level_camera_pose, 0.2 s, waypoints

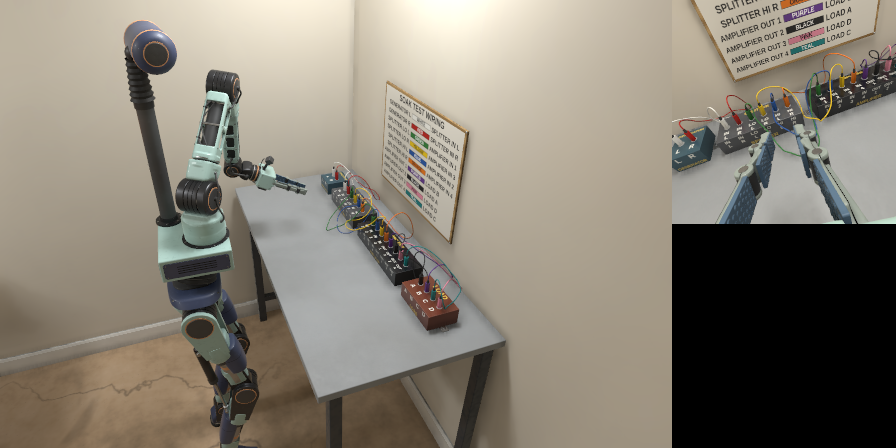R -142 904 1687, 88 44 19, 21 1 -98, 30. Base. Camera 1098, 0 54 84, 100 0 0
R464726672588544519521501402030 B500500500

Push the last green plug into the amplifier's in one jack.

done
